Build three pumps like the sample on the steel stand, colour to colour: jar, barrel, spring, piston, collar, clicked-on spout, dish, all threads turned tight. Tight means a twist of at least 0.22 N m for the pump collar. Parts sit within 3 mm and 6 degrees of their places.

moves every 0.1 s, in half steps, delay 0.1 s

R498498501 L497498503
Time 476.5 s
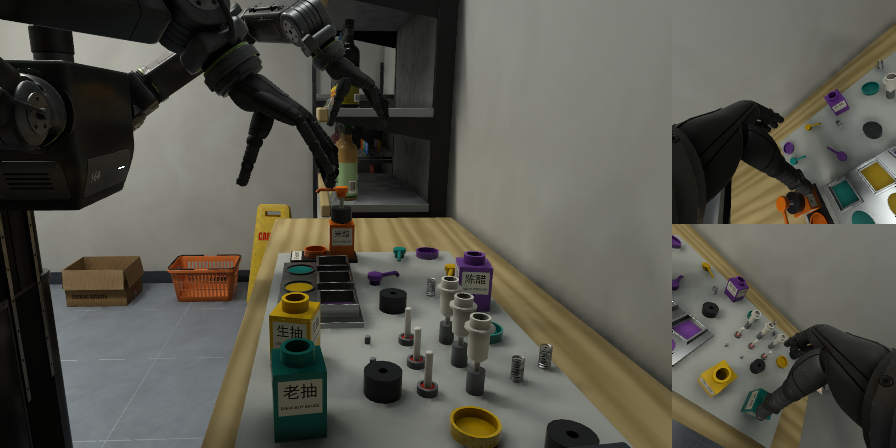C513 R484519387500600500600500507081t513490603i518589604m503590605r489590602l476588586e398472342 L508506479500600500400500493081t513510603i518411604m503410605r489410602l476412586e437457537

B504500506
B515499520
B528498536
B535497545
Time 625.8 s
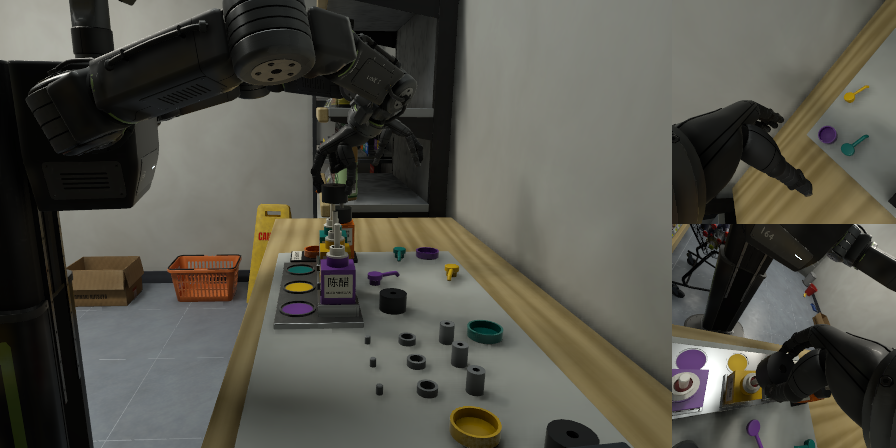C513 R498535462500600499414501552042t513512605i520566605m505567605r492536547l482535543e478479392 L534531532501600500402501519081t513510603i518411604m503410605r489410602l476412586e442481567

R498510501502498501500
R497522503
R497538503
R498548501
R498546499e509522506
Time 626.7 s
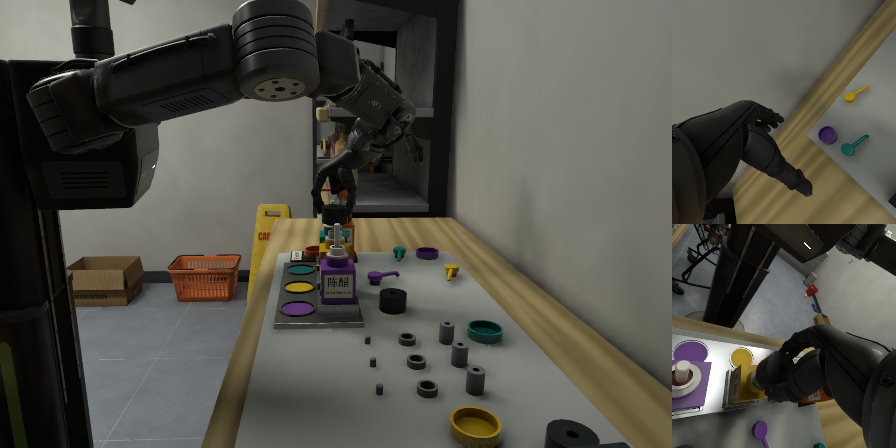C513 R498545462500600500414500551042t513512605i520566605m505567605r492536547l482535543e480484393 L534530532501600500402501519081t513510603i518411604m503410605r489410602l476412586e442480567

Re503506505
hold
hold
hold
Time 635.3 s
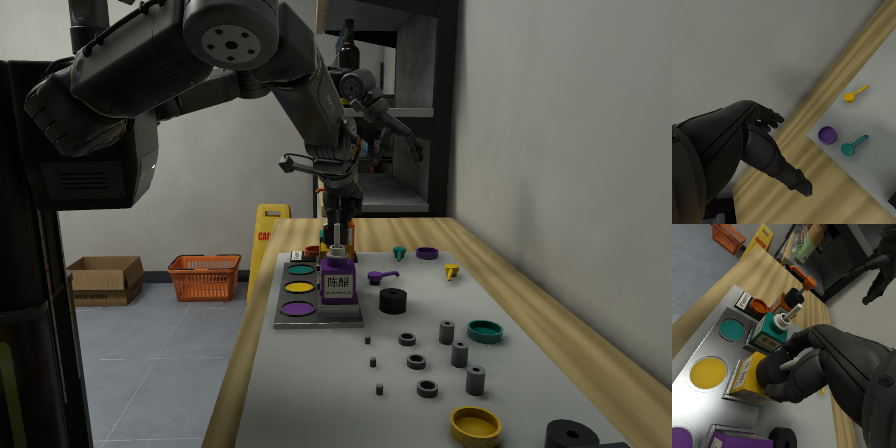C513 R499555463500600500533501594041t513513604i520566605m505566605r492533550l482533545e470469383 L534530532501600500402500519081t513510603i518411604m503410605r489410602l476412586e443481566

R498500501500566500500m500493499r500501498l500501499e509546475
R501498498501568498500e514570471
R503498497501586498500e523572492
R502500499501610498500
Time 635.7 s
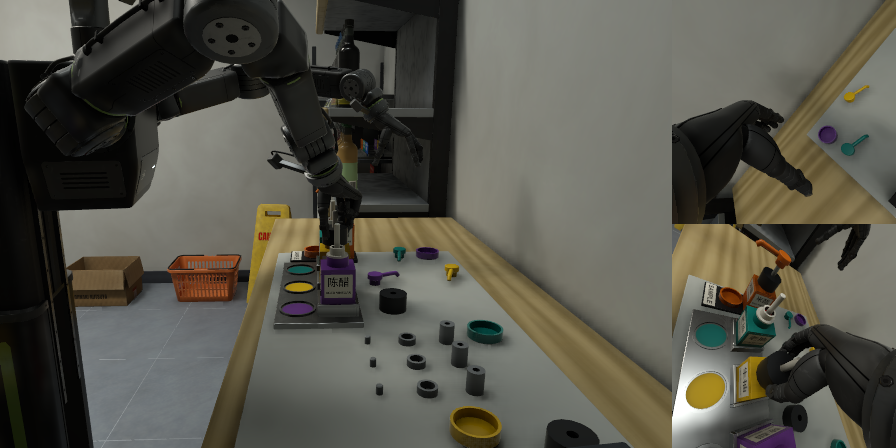C513 R498555463499600499566502575041t512513604i520566605m505566605r492534548l482534543e472478379 L535530531501600500402501519081t513510603i518411604m503410605r489410602l476412586e442481567

R500500500501630498500t502514498r499501499l500501499e543518571
R499500502499638498500e544478615
R498500499499640498500e530436651
R498500499496640499500e510412672
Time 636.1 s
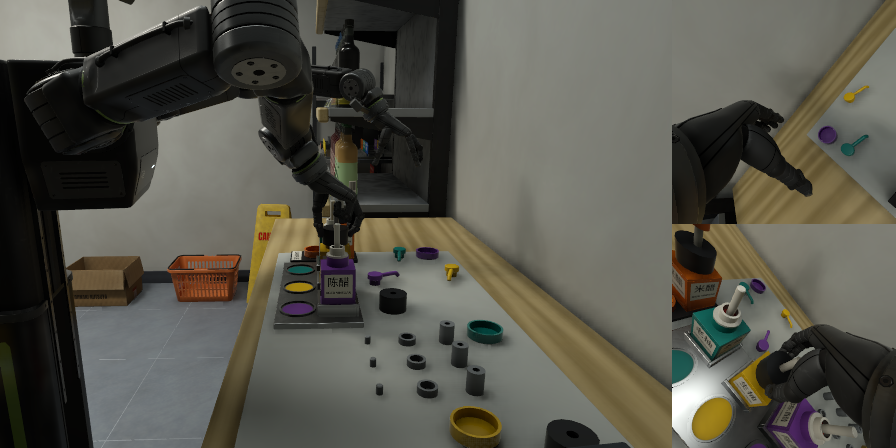C513 R498555463498600501599502510041t512512604i520566605m505566605r491535547l482535543e478476395 L534530532501600500402501519081t513510603i518411604m503410605r489410602l476412586e442481567

R499500498496642499500e490410677
R499498498496640499500e477430664
R499498498497606497500e479458617
R499498498498560499500
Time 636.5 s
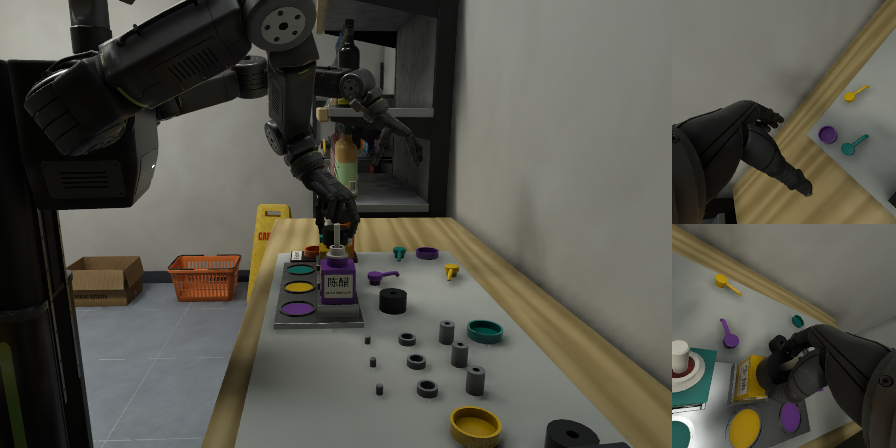C513 R498555463499600501576501435041t512512604i520566605m505566605r491535547l482535543e475463421 L534531532501600500402501519081t513510603i518411604m503410605r489410602l476412586e442481566

hold
hold
hold
hold
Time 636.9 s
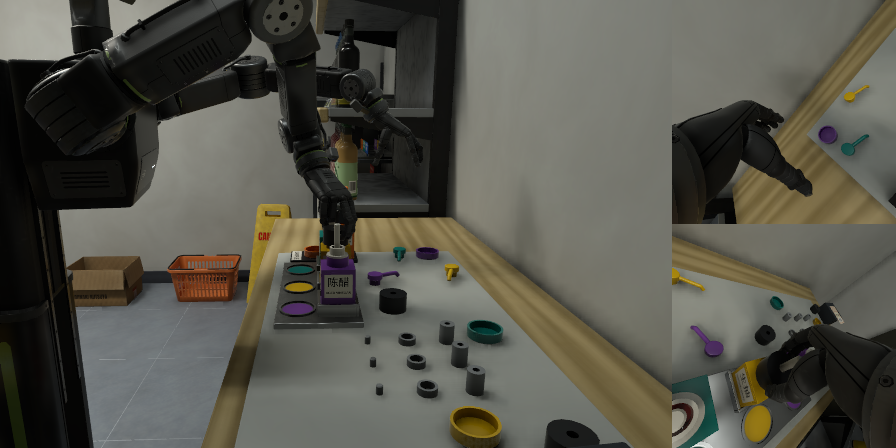C513 R499555463499600500564501423041t512512604i520566605m505566605r491535547l482535543e475463424 L534531532501600500402501519081t513510603i518411604m503410605r489410602l476412586e442480567

hold
hold
R499500498t503515498r500501500
R499500496
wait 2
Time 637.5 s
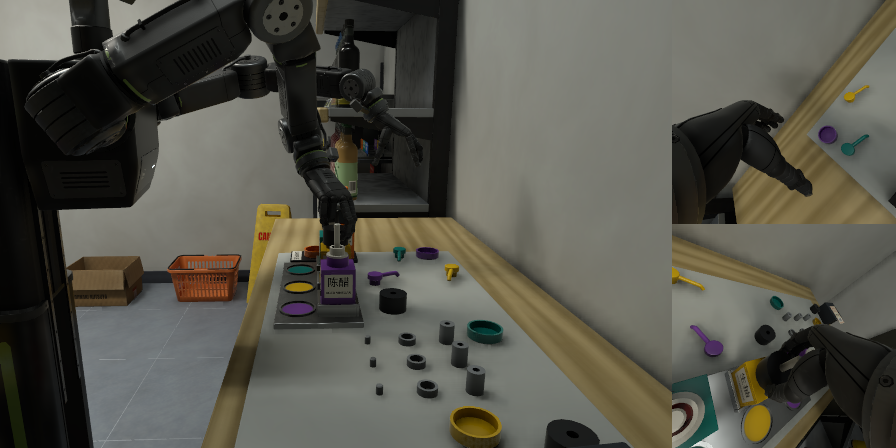C513 R499555463499600500564501423041t513512604i520566605m505565605r491536547l482535543e475463424 L534530532501600500402501519081t513510603i518411604m503410605r489410602l476412586e442480567

hold
Rt501509499i499496499m500496499
Rt500502500i500499500m500499500
Rt500499500i500501500m500501500
R499500498501496498500t500499500i500502500m500502500
R499500498501472498500t500499500i500503500m500503500
R500500500500440500500t500498500i500503500m500503500e492486475
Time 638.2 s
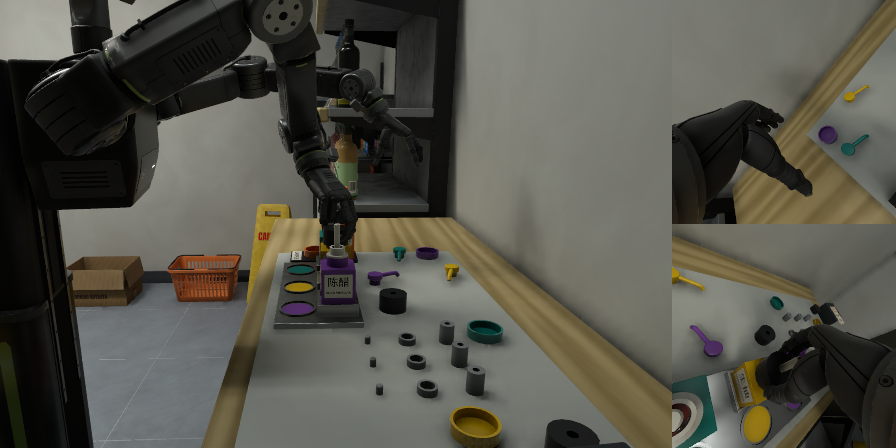C513 R499555462499600500565501424045t513509604i520567605m505567605r491536547l482535543e475463423 L534531532501600500402501519081t513510603i518411604m503410605r489410602l476412586e442480567

R501498498500406500500t500495500i500505500m500506500r500500501l500499502
R499498498500382500500r500497503e500502407
R496498499502368501500m500503500r500498505l500498505e511544356
R494500498502362501500t499500500r500499503l500500503e512584323
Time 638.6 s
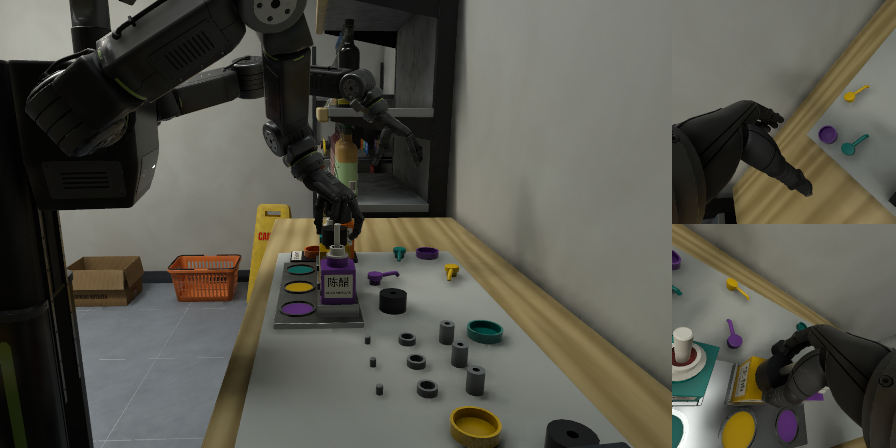C513 R499555463498600500598501480055t513505604i520572605m505573605r492533550l482534545e475462409 L534530532501600500402501519081t513510603i518411604m503410605r489410602l476412586e442480567

R496500499502360499500r500500502l500500502e498610313
R499498498503362497500t500501500r500500502l501500501e481616329
R501498496503366497500t500501500l500500501e470590370
R499498496502370499500l500500501e470544418
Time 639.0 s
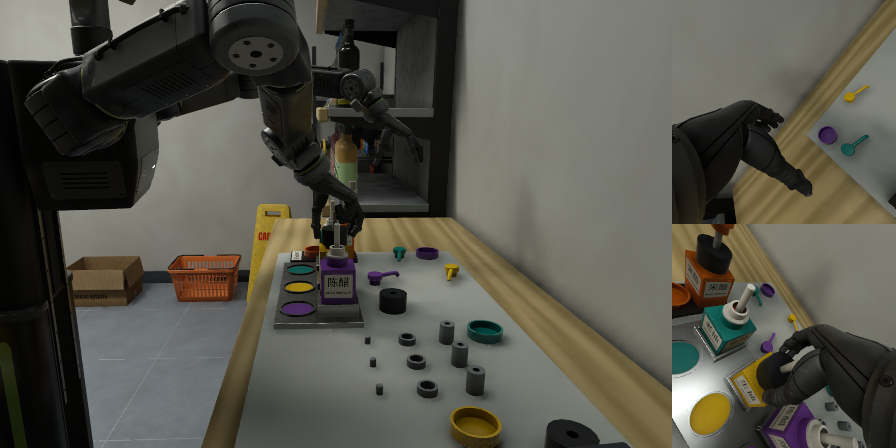C513 R498556463498600498582502558055t513505604i520573605m505573605r492533553l482533547e473479381 L535530531501600500402501519081t513510603i518411604m503410605r489410602l476412586e442481567

R501496498504380499500r500500502l500500501
R501496502504392499500l500500501e493512481
R505494503504400499500l501500501
R503496503504394499500r500500501l501500501
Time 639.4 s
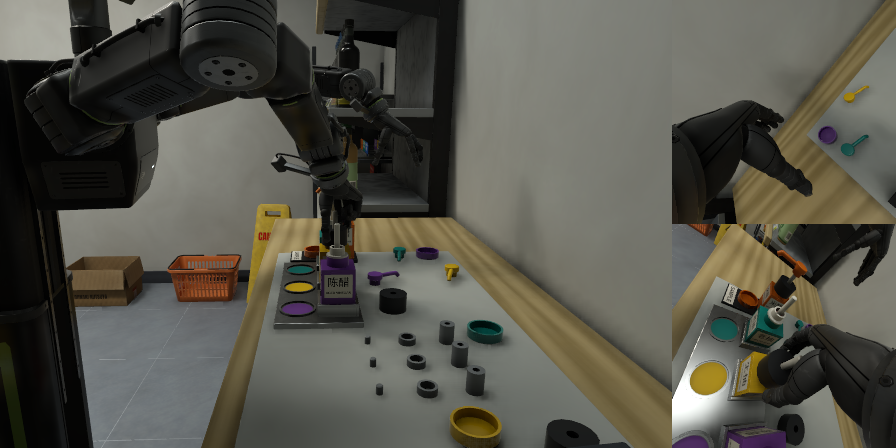C513 R498555462499600498528502596054t513506604i520573605m505573605r492533555l482533549e471483375 L534531532501600500402501519081t513510603i518411604m503410605r489410602l476412586e442481567

R498496501504380501500
R496498501506368502500l500500501e537568541
R493496502506362502500
R495496503506360502500e549536589
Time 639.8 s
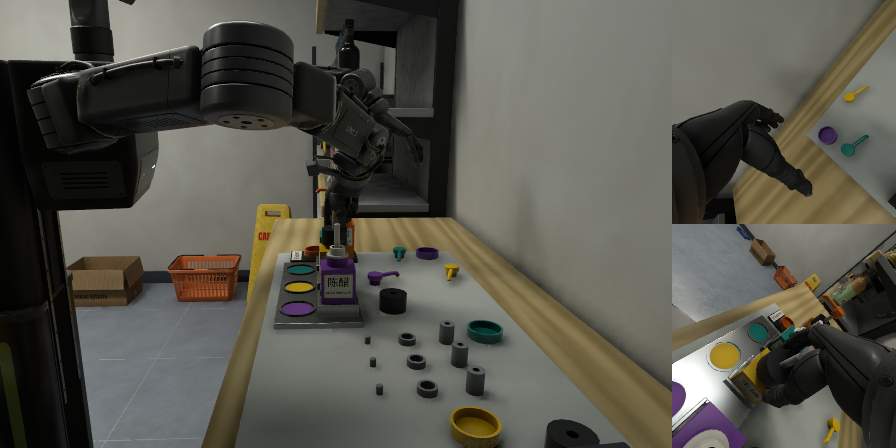C513 R499555462500600499456501590054t513506604i520573605m505573605r492533555l482533550e476494380 L535530531501600500402501519081t513510603i518411604m503410605r489410602l476412586e442481567

R495498503502362501500e546502607
R496498501502398501500
R496498501500442500500e518484557
hold
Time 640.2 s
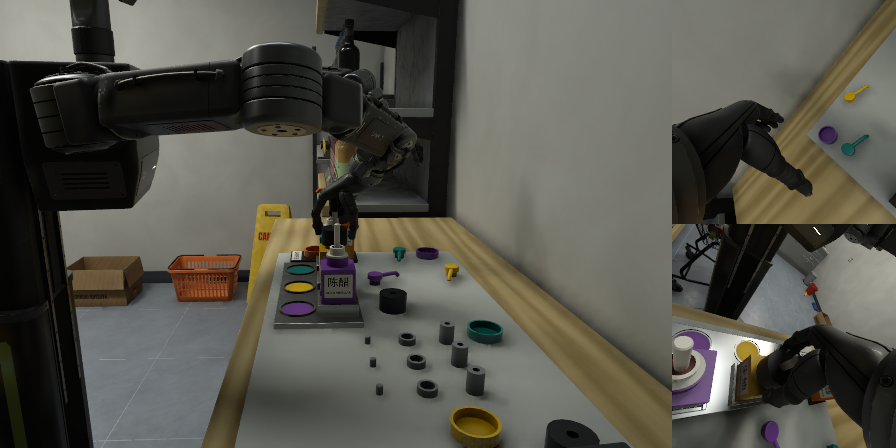C513 R498555463499600501412499548054t513506604i520573605m505573605r492533555l482533550e482495392 L535531532501600500402501519081t513510603i518411604m503410605r489410602l476412586e442481567

hold
hold
hold
Rt500505500i500495500m500495500
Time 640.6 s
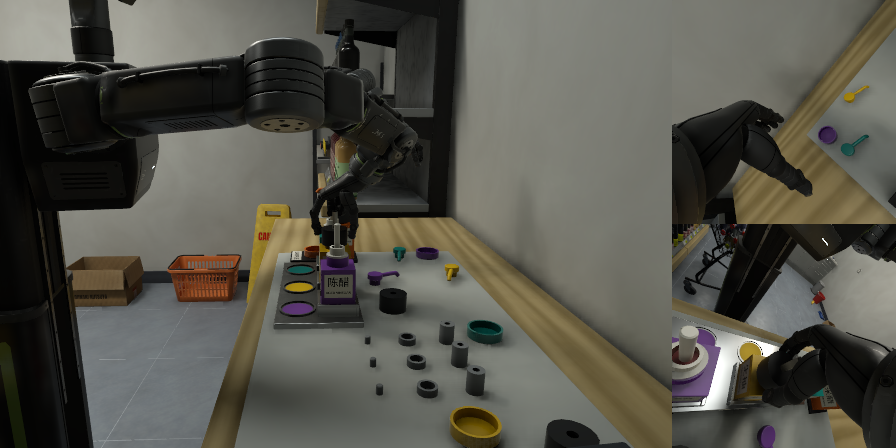C513 R498555463499600500410499543054t513506604i520573605m505573605r492533555l482533550e482494395 L534530532501600500402501519081t513510603i518411604m503410605r489410602l476412586e442481567

Re502490509
Rt500505500i500495500m500495500
Rt500505500i500495500m500495500
Rt500504500i500495500m500495500
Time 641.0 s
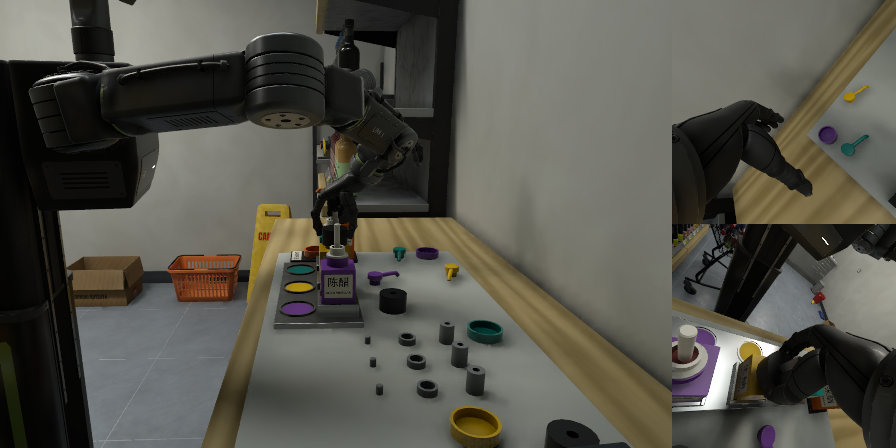C513 R498555463499600500410499543044t513510604i520568605m505567605r492533555l482533550e482492396 L534530532501600500402501519081t513510603i518411604m503410605r489410602l476412586e442481567

R498498499500506500500t500501500i500499500m500499500e499494502
R498498499500528500500t500506499i499498499m500498499
R498500499500558500500t501511499i499496500m500496499r500500498l500500498
R499500498498592499500t501514498i499494499m500494498l501500498
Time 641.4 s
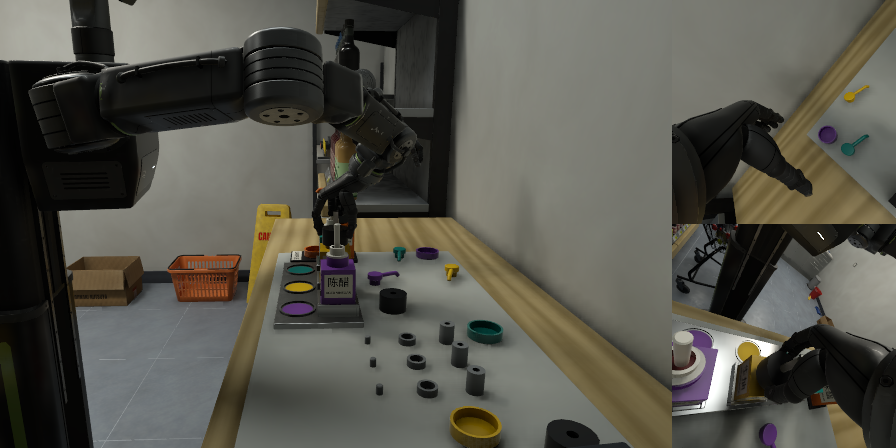C513 R498555463499600500417500556043t512511604i520567605m505567605r492533555l482533549e481491393 L535531532501600500402501519081t513510603i518411604m503410605r489410602l476412586e442481567

R499498498498618499500r500500497
R501498498500632500500t502514498i499492499m500492498l501500498e458466425
R501498498502634499500t502513498r500500498e457454437
R500498500502618499500r500500498l500500498e465452460
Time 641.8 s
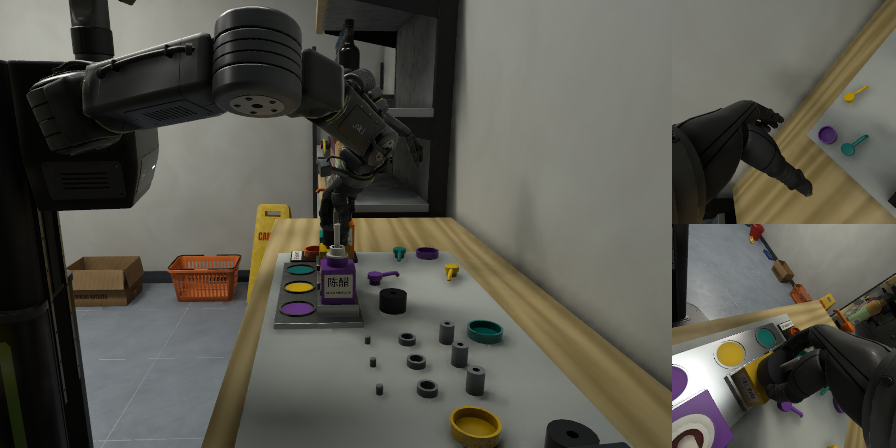C513 R499555463500600498475502597041t512513604i520567605m505567605r492533552l482533547e475486380 L534530532501600500402501519081t513510603i518411604m503410605r489410602l476412586e442481567

R498500501502596499500r500500498l500500498
R498500501502580501500e483414524
R498500499502572501500r500500498l500500498e487400550
R496500499500568500500e492434537
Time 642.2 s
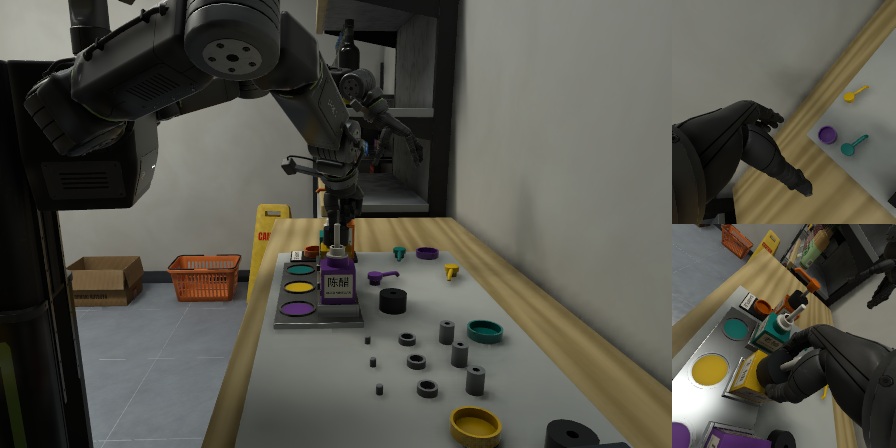C513 R499556463500600499528501596041t513512604i520566605m505566605r492533550l482533545e471473381 L534530532501600500402500519081t513510603i518411604m503410605r489410602l476412586e442481566

R494500500499566502500e500498500
R498500499500568500500r500501499l500501499e509550473
R502498499502572499500e514574471
R503498497501590498500e522570494
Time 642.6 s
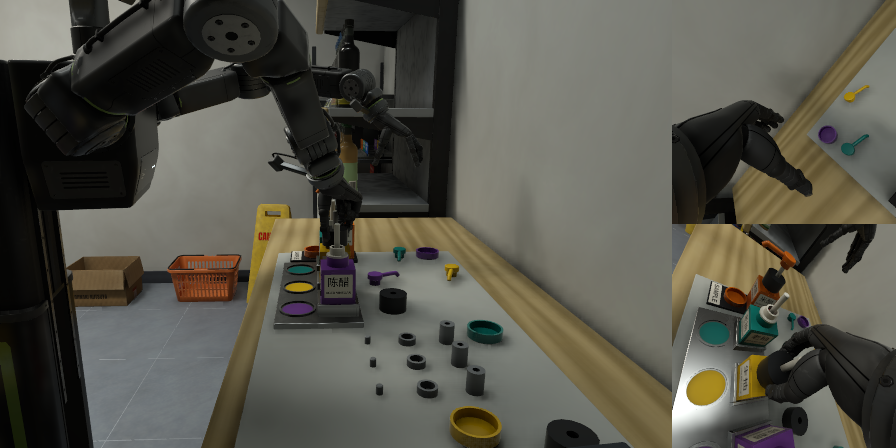C513 R498556463498600499563502578041t513512604i520566605m505566605r492534549l482534543e471476379 L534531532501600500402501519081t513510603i518411604m503410605r489410602l476412586e443481567

R502498499501614498500
R500498500499632498500t501514498r500501499l500501499e545516574
R500500500499638498500e543474617
R498500499499640498500e530434651
